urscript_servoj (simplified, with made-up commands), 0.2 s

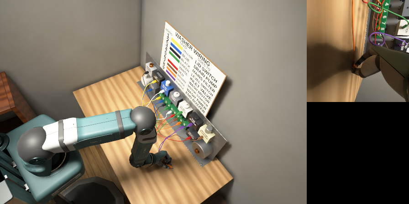R joints 27 80 109 -65 -60, 498 -246 14, 21 -69 -69, 96 29 0, 0, tips 15 36 124, 16 57 126, 6 45 65. Torso joints 859. Base. Camera 110 -425 1134, 44 40 -80, 73 -68 7
servoj([0.4685, 1.3956, 1.8979, -1.1377, -1.0444])
rq_move(255)
set_thumb([0.015, 0.036, 0.124])
set_index([0.016, 0.057, 0.126])
set_middle([0.006, 0.045, 0.065])
set_torso([0.859])
set_base([0.000, 0.000, 0.0000])

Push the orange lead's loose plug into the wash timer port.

servoj([0.4605, 1.3057, 1.9939, -1.1174, -1.0872])
set_thumb([0.018, 0.060, 0.114])
set_index([0.021, 0.031, 0.114])
set_middle([0.006, 0.045, 0.064])
set_base([0.000, 0.000, -0.0002])
